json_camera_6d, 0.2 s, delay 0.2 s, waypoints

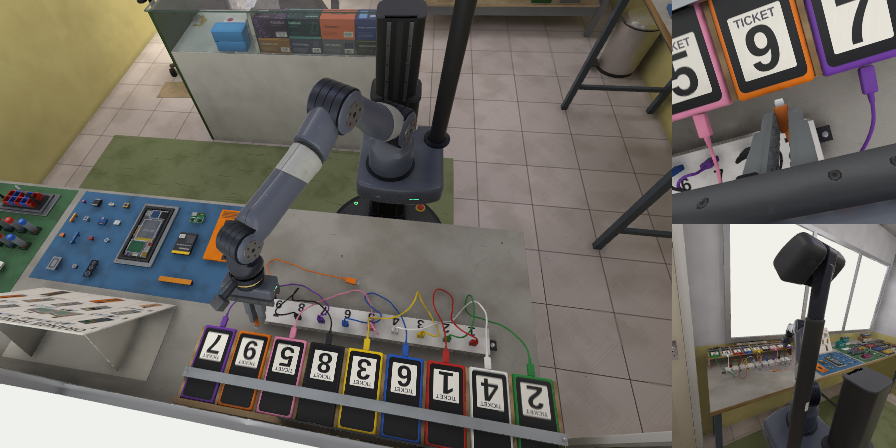R -179 211 817, 1 79 61, -98 -11 16, 12. Base. Camera 908, -8 -54 -84
{"arm": {"position": [-0.179, 0.211, 0.817], "rotation": [-0.193, 0.602, -0.775, -0.981, -0.107, 0.162], "gripper": 0.012}, "base": [0.000, 0.000, 0.000]}

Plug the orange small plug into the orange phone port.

{"arm": {"position": [-0.179, 0.216, 0.826], "rotation": [-0.194, 0.602, -0.775, -0.981, -0.108, 0.162], "gripper": 0.000}, "base": [0.000, 0.000, 0.000]}
